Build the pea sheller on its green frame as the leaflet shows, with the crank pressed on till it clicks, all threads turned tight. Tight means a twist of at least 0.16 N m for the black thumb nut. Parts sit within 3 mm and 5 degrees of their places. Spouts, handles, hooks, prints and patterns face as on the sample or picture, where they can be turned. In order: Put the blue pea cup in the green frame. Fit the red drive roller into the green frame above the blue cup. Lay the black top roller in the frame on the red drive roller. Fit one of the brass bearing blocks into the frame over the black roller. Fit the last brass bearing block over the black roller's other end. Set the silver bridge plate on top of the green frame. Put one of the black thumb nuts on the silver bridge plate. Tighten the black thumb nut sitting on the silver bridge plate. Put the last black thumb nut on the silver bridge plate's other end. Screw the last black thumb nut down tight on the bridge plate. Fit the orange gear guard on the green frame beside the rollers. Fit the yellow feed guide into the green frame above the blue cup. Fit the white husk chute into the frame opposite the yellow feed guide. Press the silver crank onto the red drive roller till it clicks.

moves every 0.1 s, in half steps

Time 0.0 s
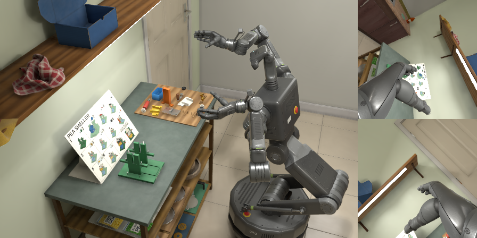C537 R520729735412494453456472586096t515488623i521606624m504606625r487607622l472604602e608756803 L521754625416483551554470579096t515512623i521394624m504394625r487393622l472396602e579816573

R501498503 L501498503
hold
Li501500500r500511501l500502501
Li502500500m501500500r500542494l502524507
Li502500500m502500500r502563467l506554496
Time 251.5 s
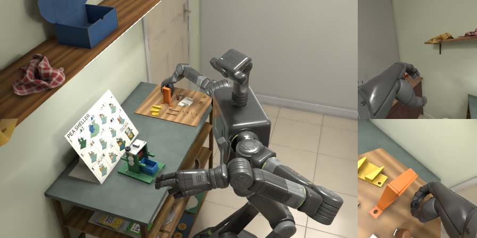C537 R469839773500600500407500537018t515529624i524561625m506562625r490541558l479540553e537789704 L484719462433565535573550547062t515492624i524415625m506415625r490460566l479461559e601739456

R497444497
R496422492r500501499l500501499
R496400486
R496390475
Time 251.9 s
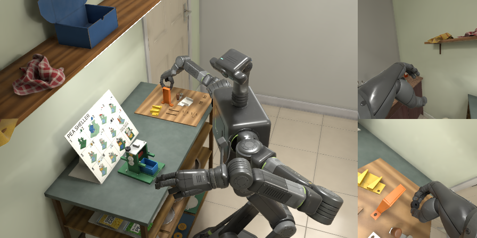C537 R468823771500600500407500537018t515529624i524561625m506562625r490542557l478541552e540786705 L484719462433565535573550547062t515492624i524415625m506415625r490460566l479461559e601739456

R492386461500494500500r499501499l500501499
R490388448497490501500
R490398435495482503500
R488406424492474504500
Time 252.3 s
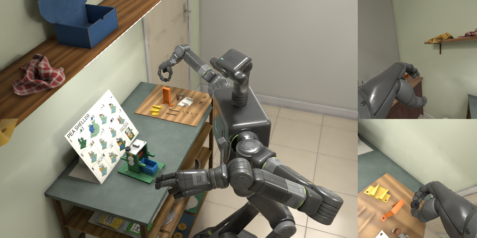C537 R467802761498600498404499529018t515529624i524561625m506562625r490543556l478542551e542783707 L484719462433565535573550547062t515492624i524415625m506415625r490460566l479461559e601739456

R485416413493468502500e503486505
R483426406493468502500e501488504
R482436397493468502500e499494502
R481444392492468504500e496500501
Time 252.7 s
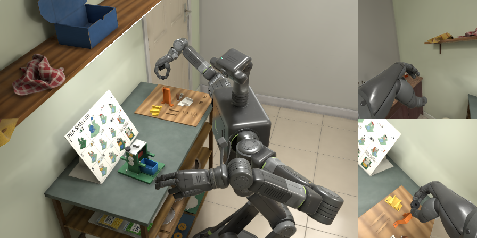C537 R464788742497600494400498509018t515529624i524561625m506562625r490543556l478542551e542781708 L484719462433565535573550547062t515492624i524415625m506415625r490460566l479461559e601739456

R481452388493468502500e494502500
R479460385493468502500e494502500
R480470384493470502500
R481476382495470503500
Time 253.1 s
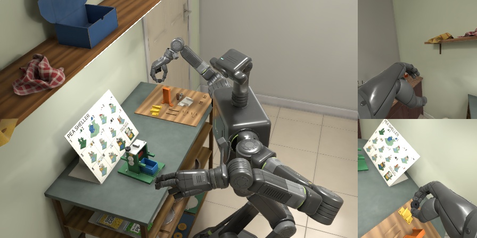C537 R461780720497600490401496488018t515529624i524561625m506562625r490543556l478542551e541781708 L484719462433565535573550547062t515492624i524415625m506415625r490460566l479461559e601739456

R480480379495470503500
R478484378496470501500
R478490378496470501500
R478494378497468501500e485488506
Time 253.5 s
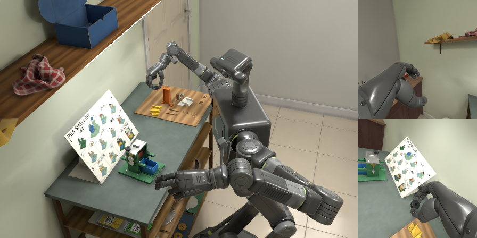C537 R457778699499599489404496471018t515529624i524561625m506562625r490543556l478542551e538781708 L484719462433565535573550547062t515492624i524415625m506415625r490460566l479461559e601739456

R480498379497468503500e485486506
R480504377499468502500e482478509
R478508377499468502500e475472511
R478512377499468502500e470460513
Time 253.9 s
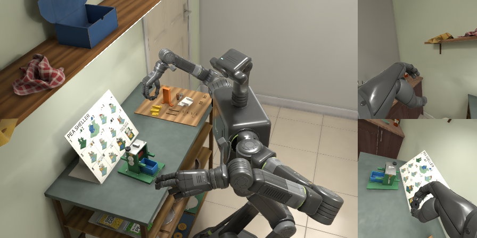C537 R454779672501599489414495449018t515529624i524561625m506562625r490543556l478542551e534776710 L484719462433565535573550547062t515492624i524415625m506415625r490460566l479461559e601739456

R477514380499468502500
R477518380501468503500
R477522380503466503500
R480528379505462504500
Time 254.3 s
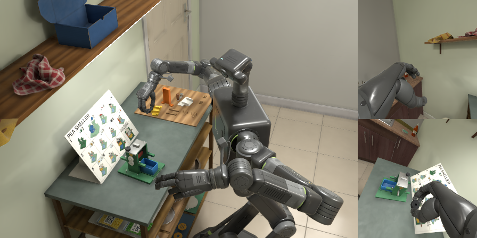C537 R450783649502600492428496431018t515529624i524561625m506562625r490543556l478542551e526762713 L484719462433565535573550547062t515492624i524415625m506415625r490460566l479461559e601739456

R480532384507460504500
R481540388507460504500e413312471
R480548396507464504500e402342448
R483552408507470504500
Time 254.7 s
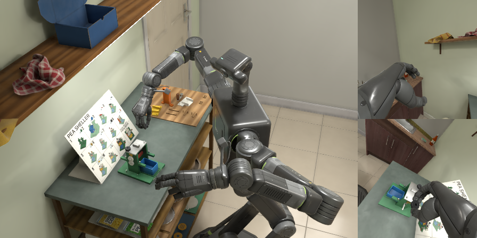C537 R447789631502600498446499416018t515529624i524561625m506562625r490543556l478542551e510729709 L484719462433565535573550547062t515492624i524415625m506415625r490460566l479461559e602739456

R485550432503482505500
R487544456499492504500
R492534478
R494524492
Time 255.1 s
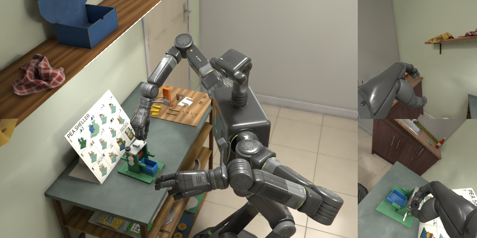C537 R446799620500600500454500411018t515529624i524561625m506562625r490543556l478542551e497720700 L484719462433565535573550547062t515492624i524415625m506415625r490460566l479461559e602739456

hold
R496504501
hold
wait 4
R497502503
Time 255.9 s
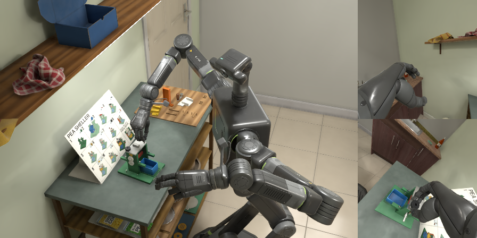C537 R445800620499600499454499411018t515529624i524561625m506562625r490543556l478542551e496720700 L484719462433565535573550547062t515492624i524415625m506415625r490460566l479461559e602739456

hold
hold
R499500502
hold
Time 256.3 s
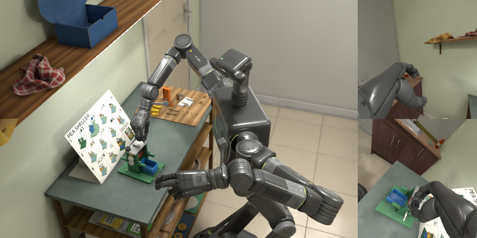C537 R445800620499600499454499411018t515529624i524561625m506562625r490543556l478542551e496721700 L484719462433565535573550547062t515492624i524415625m506415625r490460566l479461559e602739456

hold
R498502499503500499500
R498506499
R498508499
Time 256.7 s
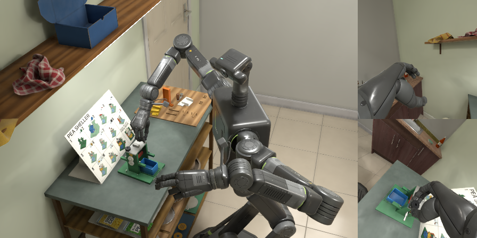C537 R445801620500600500454500411018t515529624i524561625m506562625r490543556l478542551e496720699 L484719462433565535573550547062t515492624i524415625m506415625r490460566l479461559e602739456

R499508502
R499506502
R499508502
R498508499
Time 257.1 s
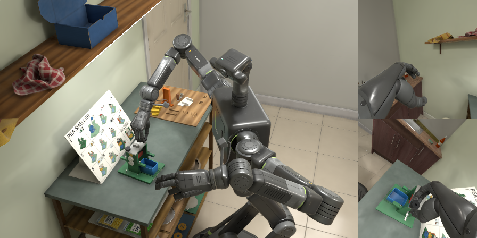C537 R445802620500600500454500411018t515529624i524561625m506562625r490543556l478542551e495720699 L484719462433565535573550547062t515492624i524415625m506415625r490460566l479461559e602739456

R498508499
R497508501
hold
hold
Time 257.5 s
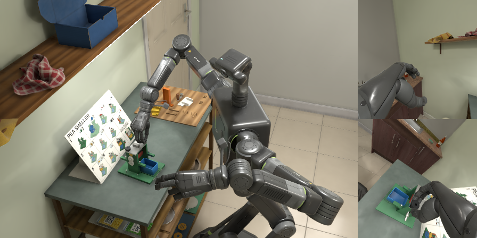C537 R445803620500600500454500411018t515529624i524561625m506562625r490543556l478542551e495721699 L484719462433565535573550547062t515492624i524415625m506415625r490460566l479461559e602739456

hold
hold
hold
R499502502t500513497m500493497
R499504502500502500500t500514497i499494499
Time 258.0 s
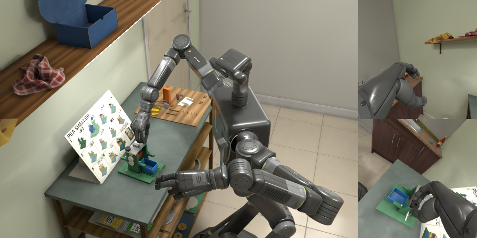C537 R445803620500600500454500411018t515529624i524561625m506562625r490543556l478542551e495721699 L484719462433565535573550547062t515492624i524415625m506415625r490460566l479461559e602739456

R499504502500514500500
R499502502500528500500t501513496i498493498
R499502502501540498500m499492497e500472487
R499502502501546498500t502513496
